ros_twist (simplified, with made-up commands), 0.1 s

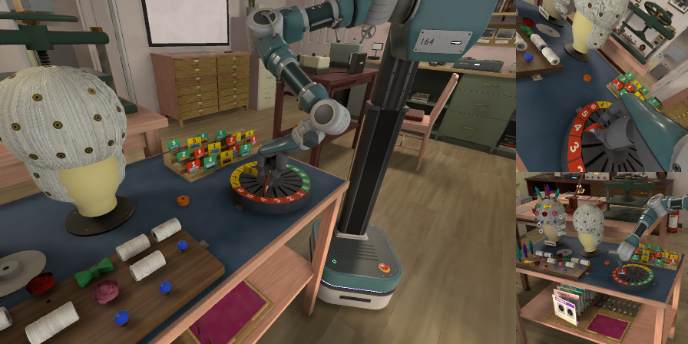R 398 -430 75, 4 -13 -99, -24 -96 12, 0, tips 15 40 124, 17 53 125, 7 45 63, -10 42 56, -22 42 51. Base. Camera 943 -396 414, -86 -9 -50, -13 99 4

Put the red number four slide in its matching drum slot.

twist: {linear: {x: 0.009, y: 0.000, z: -0.021}, angular: {x: 0.02, y: 0.16, z: 0.00}}
gripper: {position: 0.000}
thumb: {thumb_x: 0.000, thumb_y: 0.000, thumb_z: 0.000}
index: {index_x: 0.000, index_y: 0.000, index_z: 0.000}
middle: {middle_x: 0.000, middle_y: 0.000, middle_z: 0.000}
ring: {ring_x: 0.000, ring_y: 0.000, ring_z: 0.000}
little: {little_x: 0.000, little_y: 0.000, little_z: 0.000}
cmd_vel: {linear: {x: 0.000, y: 0.000}, angular: {z: 0.00}}
